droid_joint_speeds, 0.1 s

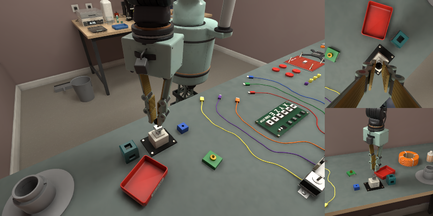R joints -42 41 119 0 20 -169, 526 443 138, 0 0 -100, 51 -86 0, 18. Torso joints 229. Camera 718 767 487, -42 -64 -64, -83 56 -1

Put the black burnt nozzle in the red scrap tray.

[0.00, 0.13, -0.44, 0.00, 0.30, 0.04, 0.95, 0.000]
